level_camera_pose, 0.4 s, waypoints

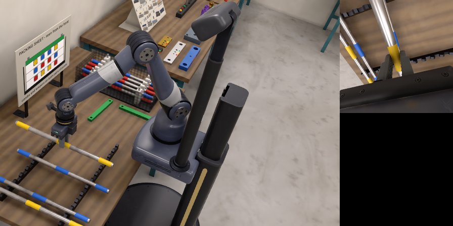R -191 1142 1065, 0 100 -1, 35 1 94, 19. Base. Camera 2137, 14 64 76, 98 -21 0
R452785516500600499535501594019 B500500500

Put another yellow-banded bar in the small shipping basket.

R462776550500600499536500593000
